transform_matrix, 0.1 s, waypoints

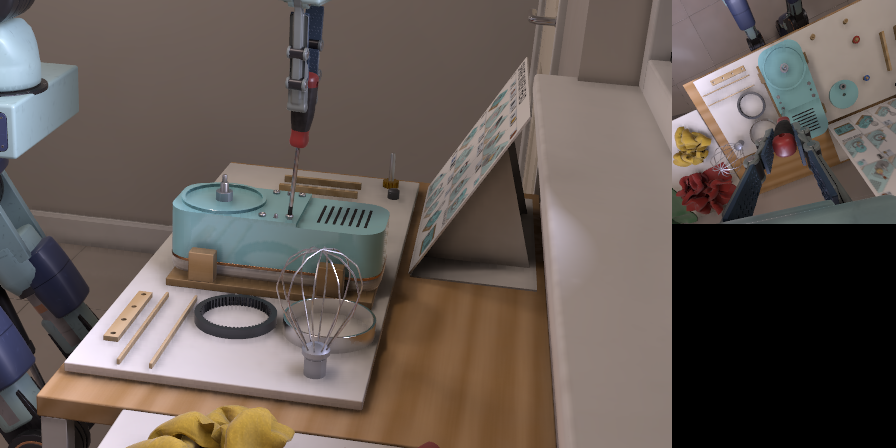R 507 -139 1024, 0 1 -100, 19 98 1, 31. Base. Camera 685 -1514 1366, -8 93 -35, 99 11 6
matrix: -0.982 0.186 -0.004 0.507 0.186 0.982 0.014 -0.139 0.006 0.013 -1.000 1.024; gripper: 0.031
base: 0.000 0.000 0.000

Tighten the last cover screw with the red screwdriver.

matrix: -0.956 0.292 -0.003 0.507 0.292 0.956 0.003 -0.141 0.004 0.002 -1.000 1.020; gripper: 0.022
